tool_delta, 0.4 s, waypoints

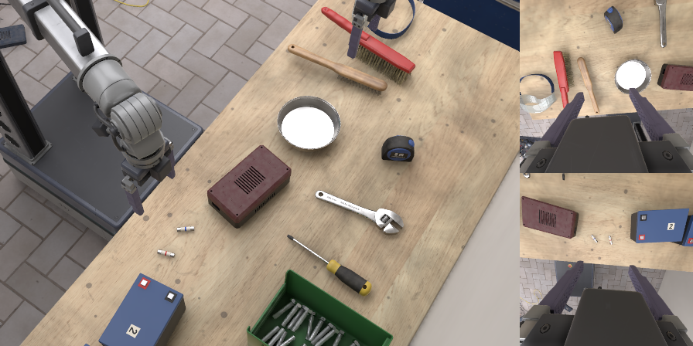R -160 1059 533, 0 100 0, -56 0 -83, 80. L 249 1058 897, 0 100 0, -56 0 -83, 80. Camera 1329, 3 88 47, 100 -3 0

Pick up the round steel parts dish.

R513496500500500500480 L498505500501503503464
